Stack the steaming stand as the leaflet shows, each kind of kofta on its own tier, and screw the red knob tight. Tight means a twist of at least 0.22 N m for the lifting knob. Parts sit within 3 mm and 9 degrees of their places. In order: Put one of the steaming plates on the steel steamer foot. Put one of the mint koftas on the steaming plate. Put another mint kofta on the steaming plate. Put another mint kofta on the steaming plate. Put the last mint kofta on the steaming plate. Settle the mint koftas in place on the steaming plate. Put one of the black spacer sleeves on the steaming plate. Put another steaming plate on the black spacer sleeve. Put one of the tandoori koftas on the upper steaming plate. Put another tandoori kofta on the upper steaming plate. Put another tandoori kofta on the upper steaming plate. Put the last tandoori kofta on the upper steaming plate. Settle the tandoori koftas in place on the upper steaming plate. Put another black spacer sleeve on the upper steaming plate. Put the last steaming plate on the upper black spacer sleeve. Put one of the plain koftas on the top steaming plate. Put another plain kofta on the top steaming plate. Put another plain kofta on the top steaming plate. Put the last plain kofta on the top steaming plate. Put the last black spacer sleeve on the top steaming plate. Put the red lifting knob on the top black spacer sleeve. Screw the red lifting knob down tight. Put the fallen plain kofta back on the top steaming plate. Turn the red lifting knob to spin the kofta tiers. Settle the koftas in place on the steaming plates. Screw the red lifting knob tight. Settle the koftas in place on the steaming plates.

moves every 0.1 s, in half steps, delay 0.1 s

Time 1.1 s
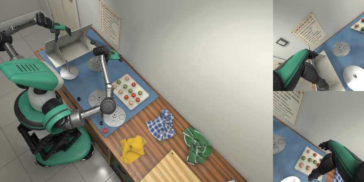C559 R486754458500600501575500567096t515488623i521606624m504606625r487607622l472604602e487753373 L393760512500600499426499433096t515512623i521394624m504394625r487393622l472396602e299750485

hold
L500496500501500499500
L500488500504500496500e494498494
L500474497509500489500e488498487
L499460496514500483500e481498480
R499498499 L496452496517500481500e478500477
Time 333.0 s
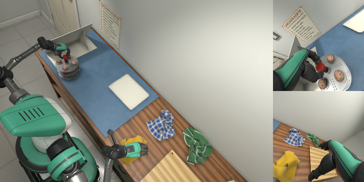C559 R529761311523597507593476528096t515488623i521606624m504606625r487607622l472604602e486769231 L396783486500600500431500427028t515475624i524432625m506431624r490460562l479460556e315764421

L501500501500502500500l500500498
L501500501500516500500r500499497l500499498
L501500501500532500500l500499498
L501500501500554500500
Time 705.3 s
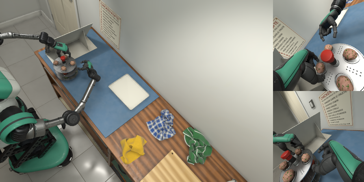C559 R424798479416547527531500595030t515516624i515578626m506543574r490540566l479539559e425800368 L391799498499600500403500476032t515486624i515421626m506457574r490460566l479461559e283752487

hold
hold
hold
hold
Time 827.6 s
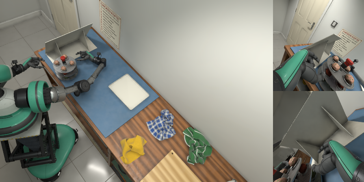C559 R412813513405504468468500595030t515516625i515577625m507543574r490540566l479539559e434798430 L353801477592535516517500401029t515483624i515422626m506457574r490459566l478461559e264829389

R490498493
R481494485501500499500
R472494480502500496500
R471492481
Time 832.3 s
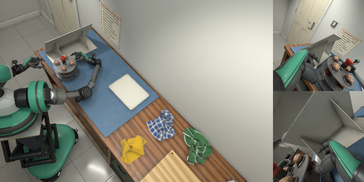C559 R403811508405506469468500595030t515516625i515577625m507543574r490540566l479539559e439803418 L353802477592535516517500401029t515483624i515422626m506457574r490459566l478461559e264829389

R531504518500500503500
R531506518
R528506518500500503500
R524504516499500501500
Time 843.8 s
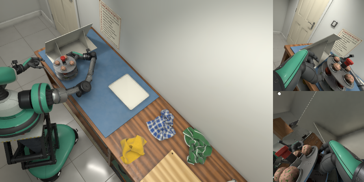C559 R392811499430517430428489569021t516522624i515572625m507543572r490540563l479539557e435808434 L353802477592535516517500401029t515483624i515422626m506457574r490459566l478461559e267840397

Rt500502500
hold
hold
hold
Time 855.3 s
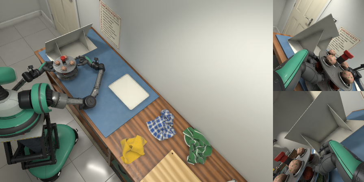C559 R411811499404512475474500597029t516516625i515577625m506543574r490540566l478539559e447813405 L376813480595524518519500402029t515483624i515422626m506457574r490459566l478461559e276840399

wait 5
L501500499
hold
hold
L500498497
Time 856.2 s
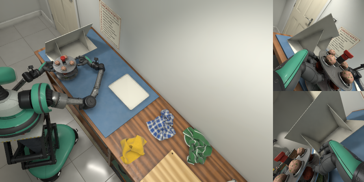C559 R411811499404512475474500597029t516516625i515577625m506543574r490540566l478539559e447813405 L376813480595524518519500402029t515483624i515422626m506457574r490459566l478461559e277840399

hold
hold
hold
hold
L500500500
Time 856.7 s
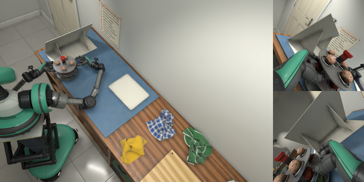C559 R411811499404512475474500597029t516516625i515577625m506543574r490540566l478539559e447813405 L376813480595524518519500402029t515483624i515422626m506457574r490459566l478461559e277841398

hold
hold
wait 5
L501500499
hold
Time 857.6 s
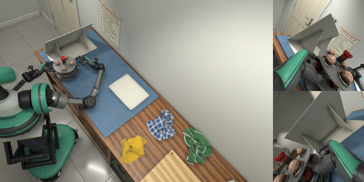C559 R411811499404512475474500597029t516516625i515577625m506543574r490540566l478539559e447813405 L376813480595524518519500402029t515483624i515422626m506457574r490459566l478461559e277841398

L500500497
hold
hold
hold
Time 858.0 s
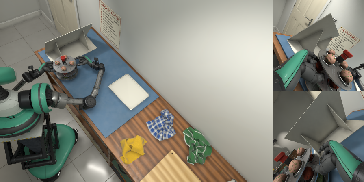C559 R411811499404512475474500597029t516516625i515577625m506543574r490540566l478539559e447813405 L376813479595524518519500402029t515483624i515422626m506457574r490459566l478461559e277841398

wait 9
L500498500
L499498501
hold
L500500503
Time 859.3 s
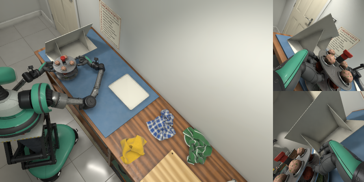C559 R411811499404512475474500597029t516516625i515577625m506543574r490540566l478539559e447813405 L376813480595524518519500402029t515483624i515422626m506457574r490459566l478461559e277841398

hold
L499500501
hold
hold
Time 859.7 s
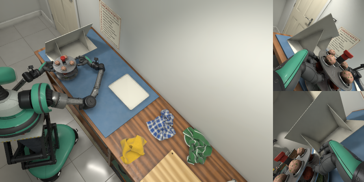C559 R411811499404512475474500597029t516516625i515577625m506543574r490540566l478539559e447813405 L376813480595524518519500402029t515483624i515422626m506457574r490459566l478461559e277840399

L500498500
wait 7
R508500506 L499500501
R517500514 L496500504
R519500526 L484498501
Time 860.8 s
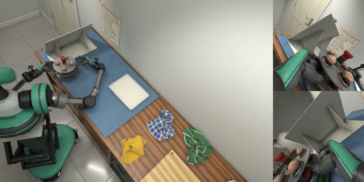C559 R412811499404512475474500597029t516516625i515577625m506543574r490540566l478539559e447813406 L376813480595524518519500402029t515483624i515422626m506457574r490459566l478461559e277840399

R515500530500498503500 L472496497
R506502533498496504500 L462492492501500501500
R501504535497496506500 L456488492501498504500e460496499
R494504537497496506500 L461476491503498509500e463492508
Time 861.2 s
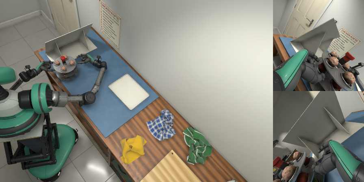C559 R415812505404509473472500596029t516516625i515577625m506543574r490540566l478539559e446811413 L370812480595525518519500402029t515483624i515422626m506457574r490459566l478461559e273841398

R488504534498494507500 L466466491504498510500e461484520
R485504531498494507500 L472460491504498513500e461474535
R485504525500496506500 L476458492505496514500e459466544
R490502515500498503500 L482454493505496514500e468462550
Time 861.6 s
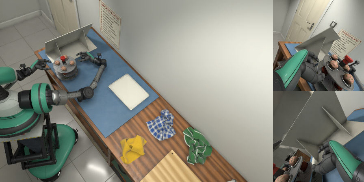C559 R413813512405504469469500595029t516516625i515577625m506543574r490540566l478539559e440811424 L363806478593532521521504402029t515483624i515422626m506457574r490459566l478461559e265838401

L486452491504494516500e481464549
L489452491505494517500e485458551
L492450494505496517500e486452552
L493456496504496516500e492456547
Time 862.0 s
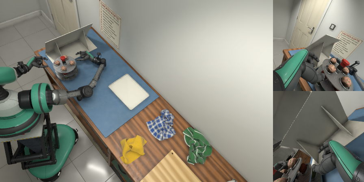C559 R412813513405503468468499595029t516516625i515577625m506543574r490540566l478539559e439811426 L360796477588541526524510403029t515483624i515422626m506457574r490459566l478461559e260830411

L496462496504496513500
L499476496
hold
hold
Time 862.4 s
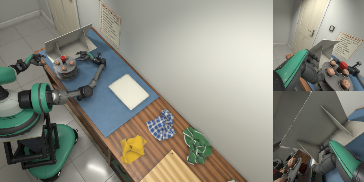C559 R412813513405503468468499595029t516516625i515577625m506543574r490540566l478539559e439811426 L359790477584546529525514404029t515483624i515422626m506457574r490459566l478461559e259824418

hold
Le487486510
Le467460523
Le453440532
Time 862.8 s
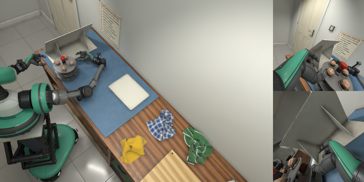C559 R412813513405503468468499595029t516516625i515577625m506543574r490540566l478539559e439811426 L359790477584546529525514404029t515483624i515422626m506457574r490459566l478461559e259823419

Le453430532
L500500500499500501500e456426529
Le461422526
Le466420522
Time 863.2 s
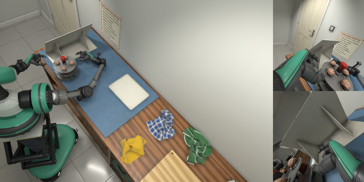C559 R412813513405503468468499595029t516516625i515577625m506543574r490540566l478539559e439811426 L359790477584546529525514404029t515483624i515422626m506457574r490459566l478461559e250810425

Le468420519
Le479438512
hold
hold
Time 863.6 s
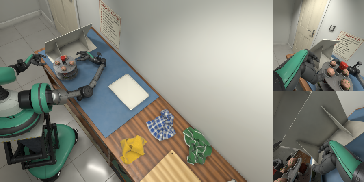C559 R412813513405503468468499595029t516516625i515577625m506543574r490540566l478539559e439811426 L359790477584546529525514404029t515483624i515422626m506457574r490459566l478461559e244795429

hold
hold
L507500499501496501500
L516498499503490503500
L523498498503484506500
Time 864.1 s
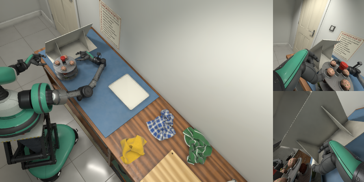C559 R412813513405503468468499595029t516516625i515577625m506543574r490540566l478539559e439811426 L360790477583547530527514405029t515483624i515422626m506457574r490459566l478461559e244794429

L528498498503482506500
L531498498504482507500e557488528
L531498501504480507500
L531500501503480509500
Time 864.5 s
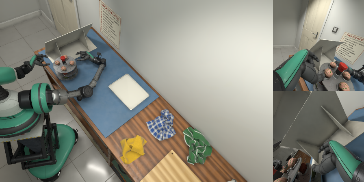C559 R412813513405503468468499595029t516516625i515577625m506543574r490540566l478539559e439811426 L365790477576550541537518409029t515483624i515422626m506457574r490459566l478461559e254794434

L532502502501480507500
L534502504501480507500
L535504505501480507500e569484514
L538508508503480509500e566470514
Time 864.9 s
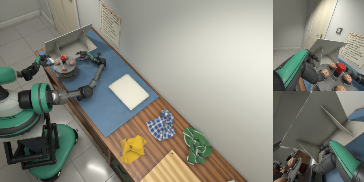C559 R412813513405503468468499595029t516516625i515577625m506543574r490540566l478539559e439811426 L371791478567553552549521415029t515483624i515422626m506457574r490459566l478461559e267792438

L539512509503482509500e566462511
L538516514503484506500e561474506
L535520516501486504500e554490501
L524522516
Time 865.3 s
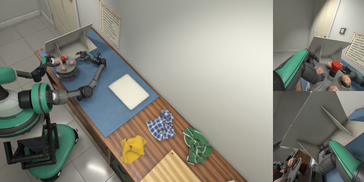C559 R412813513405503468468499595029t516516625i515577625m506543574r490540566l478539559e439811426 L378794481558555560557525422029t515483624i515422626m506457574r490459566l478461559e280786440

L512520513
hold
L500502500500500500500
hold
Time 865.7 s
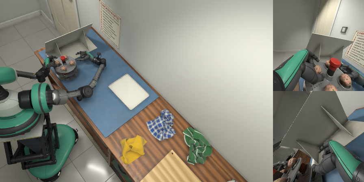C559 R412813513405503468468499595029t516516625i515577625m506543574r490540566l478539559e439811426 L381797483556555562559526423029t515483624i515422626m506457574r490459566l478461559e285787440

hold
L500500500
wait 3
L497500500
hold
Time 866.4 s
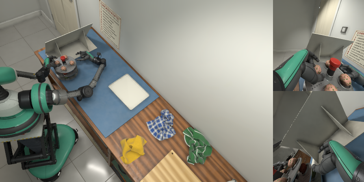C559 R412813513405503468468499595029t516516625i515577625m506543574r490540566l478539559e439811426 L381797483556555562559526424029t515483624i515422626m506457574r490459566l478461559e285787440

L497498500
L497498500
hold
L499500501
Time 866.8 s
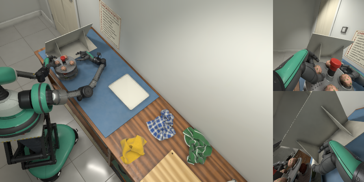C559 R412813513405503468468499595029t516516625i515577625m506543574r490540566l478539559e439811426 L380797483556555562559526424029t515483624i515422626m506457574r490459566l478461559e285787440

L499500501
hold
L497498500
hold
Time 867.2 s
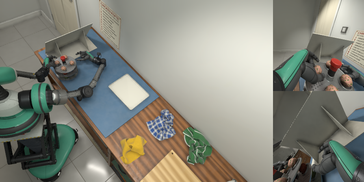C559 R412813513405503468468499595029t516516625i515577625m506543574r490540566l478539559e439811426 L380797483556555562559526423029t515483624i515422626m506457574r490459566l478461559e284787440

L497500500
L497500500
hold
hold
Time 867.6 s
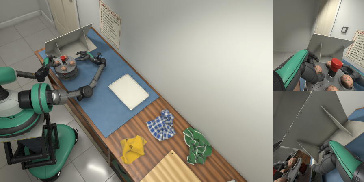C559 R412813513405503468468499595029t516516625i515577625m506543574r490540566l478539559e439811426 L380797484556555562559526424029t515483624i515422626m506457574r490459566l478461559e284787440

hold
hold
hold
hold
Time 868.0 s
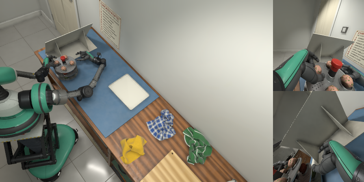C559 R412813513405503468468499595029t516516625i515577625m506543574r490540566l478539559e439811426 L380797484556555562559526424029t515483624i515422626m506457574r490459566l478461559e284787440

hold
hold
hold
hold
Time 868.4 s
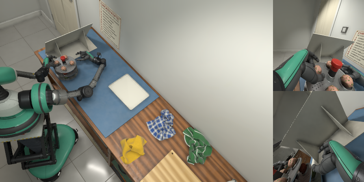C559 R412813513405503468468499595029t516516625i515577625m506543574r490540566l478539559e439811426 L380797484556555562559526424029t515483624i515422626m506457574r490459566l478461559e284787440

hold
hold
hold
hold
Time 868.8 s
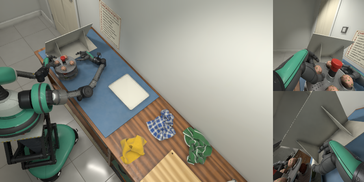C559 R412813513405503468468499595029t516516625i515577625m506543574r490540566l478539559e439811426 L380797484556555562559526424029t515483624i515422626m506457574r490459566l478461559e284787440

hold
hold
hold
hold
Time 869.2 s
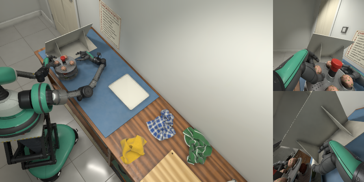C559 R412813513405503468468499595029t516516625i515577625m506543574r490540566l478539559e439811426 L380797484556555562559526424029t515483624i515422626m506457574r490459566l478461559e284787440

hold
hold
hold
hold
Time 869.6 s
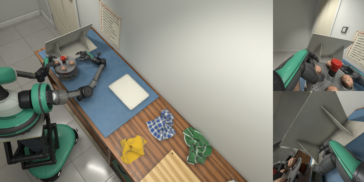C559 R412813513405503468468499595029t516516625i515577625m506543574r490540566l478539559e439811426 L380797484556555562559526424029t515483624i515422626m506457574r490459566l478461559e284787440

hold
hold
hold
hold
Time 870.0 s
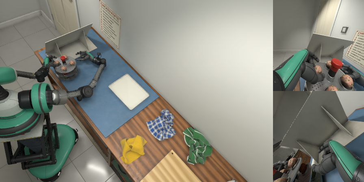C559 R412813513405503468468499595029t516516625i515577625m506543574r490540566l478539559e439811426 L380797484556555562559526424029t515483624i515422626m506457574r490459566l478461559e284787440

hold
hold
hold
hold
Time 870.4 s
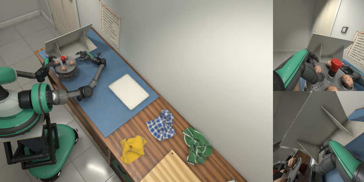C559 R412813513405503468468499595029t516516625i515577625m506543574r490540566l478539559e439811426 L380797484556555562559526424029t515483624i515422626m506457574r490459566l478461559e284787440

hold
hold
hold
hold
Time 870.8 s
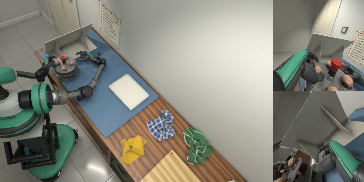C559 R412813513405503468468499595029t516516625i515577625m506543574r490540566l478539559e439811426 L380797484556555562559526424029t515483624i515422626m506457574r490459566l478461559e284787440

hold
hold
hold
hold
L502492496
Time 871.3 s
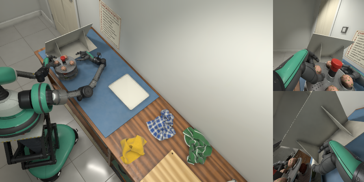C559 R412813513405503468468499595029t516516625i515577625m506543574r490540566l478539559e439811426 L380797484556555562559526424029t515483624i515422626m506457574r490459566l478461559e284787440

L503484492
L499474484e501486501
L488472479499502499500e487474504
L471480478499508496500e457482505
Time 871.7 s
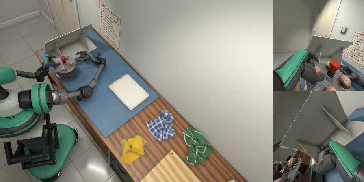C559 R412813513405503468468499595029t516516625i515577625m506543574r490540566l478539559e439811426 L380793481556555562559526423029t515483624i515422626m506457574r490459566l478461559e284786440

L458492482499516490500e431502500
L454504489497520486500e414518494
L455508493496522484500
L459514495495522486500
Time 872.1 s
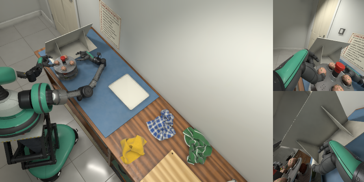C559 R412813513405503468468499595029t516516625i515577625m506543574r490540566l478539559e439811426 L372792478566552554552521417029t515483624i515422626m506457574r490459566l478461559e273785440

L460514496495522486500
L463516496495522486500
L462518498495522486500e420516469
L463520499493522487500
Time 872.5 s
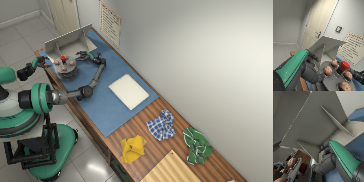C559 R412813513405503468468499595029t516516625i515577625m506543574r490540566l478539559e439811426 L365795477578546541540513409029t515483624i515422626m506457574r490459566l478461559e256790435

L463522499493522487500
L465528501493522487500
L463534502493520487500
L465540503492518489500e447514456
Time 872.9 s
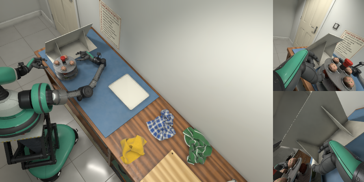C559 R412813513405503468468499595029t516516625i515577625m506543574r490540566l478539559e439811426 L358800476587540527527505404029t515483624i515422626m506457574r490459566l478461559e241794428

L470544504493514490500e457512461
L480540502496510493500
L490532501
L497518500
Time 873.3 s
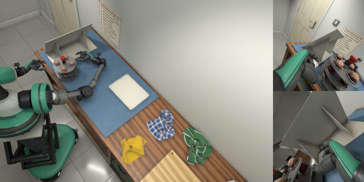C559 R412813513405503468468499595029t516516625i515577625m506543574r490540566l478539559e439811426 L353808476592536517519500402029t515483624i515422626m506457574r490459566l478461559e233797420

hold
L500500500
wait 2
L504510502500504500500
L510522502500506497500
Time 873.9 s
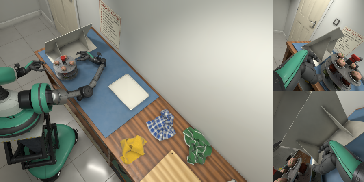C559 R412813513405503468468499595029t516516625i515577625m506543574r490540566l478539559e439811426 L353810476592536517519500402029t515483624i515422626m506457574r490459566l478461559e232798419

L516538502500510497500
L517546500502512496500
L517552500502512496500e511528495
L518552499500512494500
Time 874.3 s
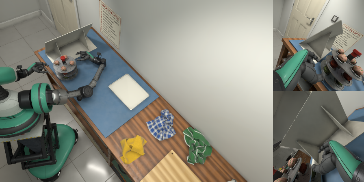C559 R412813513405503468468499595029t516516625i515577625m506543574r490540566l478539559e439811426 L356818476594534511511500401029t515483624i515422626m506457574r490459566l478461559e234802418

L516540499500510494500
L511528500500508497500
L504514502
hold
